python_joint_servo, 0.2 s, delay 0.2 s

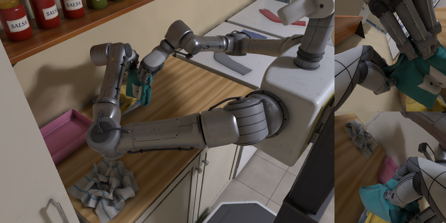R joints 64 27 -51 115 55 -70 -6, 598 108 226, 38 7 -92, 2 100 8, 3, tips 18 45 133, 20 64 135, 7 63 135, -11 58 132. L joints 57 49 -39 100 94 -57 -44, 706 107 226, 34 -25 -91, 1 97 -26, 0, tips 18 -48 132, 20 -65 136, 7 -63 135, -11 -56 132. Torso joints 768. Base. Camera -123 761 915, 51 -54 -67, -73 -68 0
right.servo_j([1.113, 0.465, -0.898, 2.000, 0.966, -1.223, -0.096])
right.gripper.move(0.003)
right.move_thumb(0.018, 0.045, 0.133)
right.move_index(0.020, 0.064, 0.135)
right.move_middle(0.007, 0.063, 0.135)
right.move_ring(-0.011, 0.058, 0.132)
left.servo_j([0.994, 0.860, -0.678, 1.753, 1.635, -0.999, -0.773])
left.gripper.move(0.000)
left.move_thumb(0.018, -0.048, 0.132)
left.move_index(0.020, -0.065, 0.136)
left.move_middle(0.007, -0.063, 0.135)
left.move_ring(-0.011, -0.056, 0.132)
torso.move(0.768)
base.move(0.000, 0.000, 0.000)

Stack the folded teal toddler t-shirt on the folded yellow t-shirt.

right.servo_j([1.139, 0.416, -0.913, 1.909, 0.938, -1.185, -0.125])
right.gripper.move(0.000)
right.move_thumb(0.022, 0.078, 0.116)
right.move_index(0.021, 0.042, 0.126)
right.move_middle(0.006, 0.051, 0.130)
left.servo_j([0.992, 0.858, -0.648, 1.669, 1.685, -1.014, -0.877])
left.move_thumb(0.022, -0.078, 0.116)
left.move_index(0.021, -0.040, 0.125)
left.move_middle(0.006, -0.052, 0.130)
